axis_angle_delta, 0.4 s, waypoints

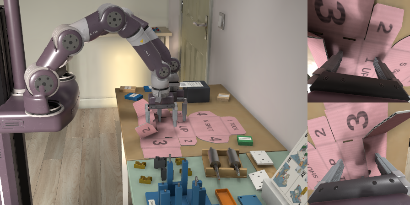R 476 -53 36, 4 2 -100, -100 1 -4, 94. L 530 43 17, 0 -22 -98, 100 0 0, 93. Base. Camera 327 -1465 646, 8 94 -34, 100 -8 1

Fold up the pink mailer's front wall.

right position: -3.8 -5.1 1.6; rotation: -0.15 -0.87 0.46 1.2
left position: -0.2 -0.1 -1.5; rotation: -0.23 0.89 -0.39 0.6; gripper: 9.4
base: 0.0 0.0 0.0
